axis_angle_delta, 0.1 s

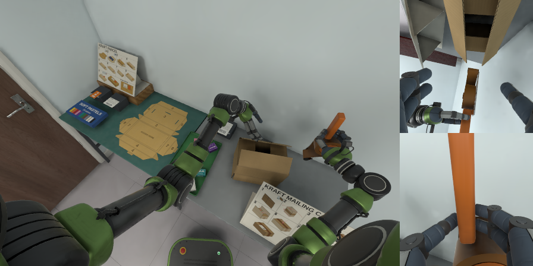R 553 -505 457, 97 -21 -7, -20 -96 19, 16, tips 0 -16 145, 12 17 146, -12 16 145. L 599 -238 406, -23 -67 -70, 97 -24 -9, 95, tips 0 57 145, 12 -55 147, -12 -56 147. Base. Camera 107 2 1029, 59 3 -81, 6 -100 0

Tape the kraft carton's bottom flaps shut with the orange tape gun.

right position: 0.0 -0.1 -2.9; rotation: -0.83 -0.54 0.17 0.1; gripper: 0.1; thumb: 0.0 2.5 -1.2; index: 0.0 -2.3 -1.1; middle: 0.0 -2.1 -1.0
left position: 0.0 -0.1 -3.0; gripper: 9.6; thumb: 0.0 0.0 0.0; index: 0.0 0.0 0.0; middle: 0.0 0.0 0.0
base: 0.0 0.0 0.0
